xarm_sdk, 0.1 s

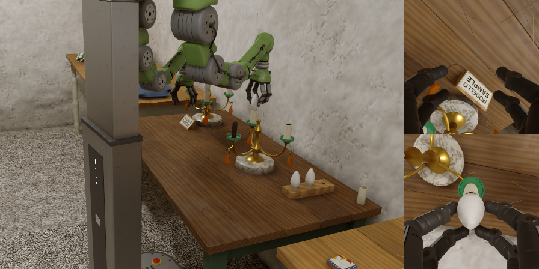R 575 11 253, 0 0 -100, -3 100 0, 29, tips 18 -23 146, 18 22 146, -18 12 143, -18 -11 143. L 440 407 160, 0 0 -100, -55 83 0, 63, tips 19 40 147, 18 -39 146, -18 -40 147, -18 40 146. Base. Camera -631 -1264 722, 55 76 -34, 82 -57 5
right.set_servo_cartesian([574.7, 11.3, 253.2, 179.9, 0.1, -178.2])
right.set_gripper_position(195)
right.move_thumb(18.1, -22.8, 146.5)
right.move_index(18.4, 22.1, 146.2)
right.move_middle(-18.4, 11.5, 143.0)
right.move_ring(-18.4, -11.4, 143.3)
left.set_servo_cartesian([440.1, 407.3, 159.7, -179.9, -0.2, -146.4])
left.set_gripper_position(427)
left.move_thumb(18.8, 39.9, 146.5)
left.move_index(18.4, -39.5, 146.4)
left.move_middle(-18.4, -39.7, 146.6)
left.move_ring(-18.4, 39.8, 146.4)
base.move(0.0, 0.0, 0.0)

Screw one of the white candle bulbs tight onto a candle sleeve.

right.set_servo_cartesian([573.6, 3.9, 253.2, 179.9, 0.1, -202.0])
right.set_gripper_position(95)
right.move_thumb(18.1, -15.8, 144.2)
right.move_index(18.4, 11.4, 143.0)
right.move_middle(-18.4, 11.7, 143.2)
right.move_ring(-18.4, -11.8, 143.3)
left.set_servo_cartesian([440.3, 407.5, 159.5, -179.9, -0.3, -146.4])
left.set_gripper_position(430)
left.move_thumb(18.8, 39.3, 146.5)
left.move_index(18.4, -39.7, 146.5)
left.move_middle(-18.4, -40.0, 146.6)
left.move_ring(-18.4, 39.3, 146.5)
